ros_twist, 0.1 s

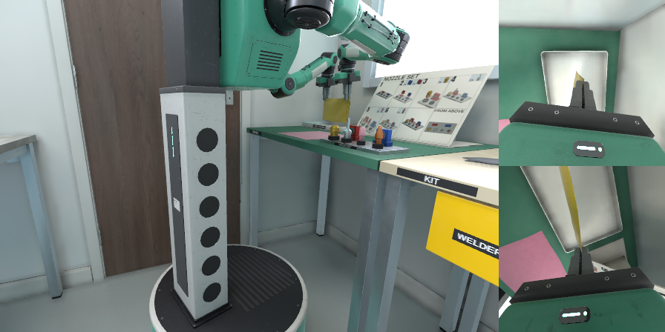R 727 39 968, 15 0 -99, 89 -43 14, 2. L 822 236 970, 23 16 -96, 88 -45 13, 2. Base. Camera -440 -690 941, 59 77 -24, 79 -61 1

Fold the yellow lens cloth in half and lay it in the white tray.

right_twist: {linear: {x: 0.151, y: -0.020, z: -0.024}, angular: {x: -0.17, y: -0.48, z: 0.24}}
right_gripper: {position: 0.001}
left_twist: {linear: {x: 0.103, y: 0.002, z: -0.015}, angular: {x: -0.17, y: -0.48, z: 0.24}}
left_gripper: {position: 0.000}
cmd_vel: {linear: {x: 0.000, y: 0.000}, angular: {z: 0.00}}
